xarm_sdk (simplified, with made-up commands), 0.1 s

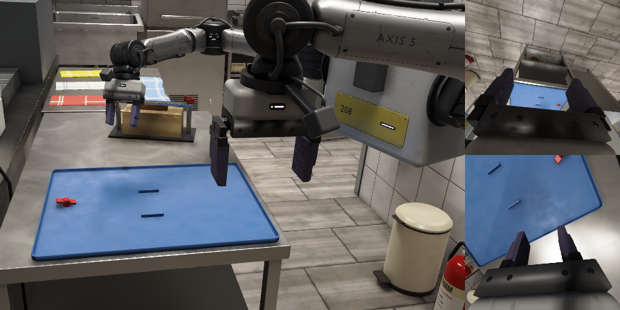R 496 -443 1001, 28 37 -89, 78 -62 -1, 51. L 592 269 1179, 1 -2 -100, 95 -31 1, 94. Base. Camera 922 684 1415, -52 -76 -39, -84 55 6
right.set_servo_cartesian([495.6, -443.1, 1000.6, -179.3, -27.6, 51.2])
right.set_gripper_position(460)
left.set_servo_cartesian([592.3, 269.4, 1179.0, 179.2, 0.8, 72.1])
left.set_gripper_position(850)
base.move(0.0, 0.0, 0.0)

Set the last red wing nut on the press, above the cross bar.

right.set_servo_cartesian([543.0, -413.7, 981.4, -179.7, -32.3, 59.4])
left.set_servo_cartesian([592.1, 269.4, 1178.8, 179.2, 0.8, 72.1])
base.move(0.0, -0.1, 0.0)
